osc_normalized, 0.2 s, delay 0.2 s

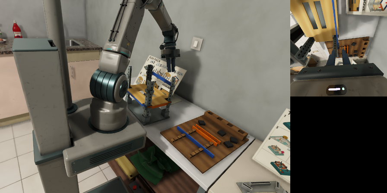R 516 162 311, -1 -35 -94, 100 -1 0, 20. Base. Camera -148 -513 604, 52 71 -47, 83 -54 11

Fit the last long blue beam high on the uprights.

[-0.015, -0.289, -0.072, 0.002, -0.001, 0.008, 0.64, 0.000, 0.000, 0.000]
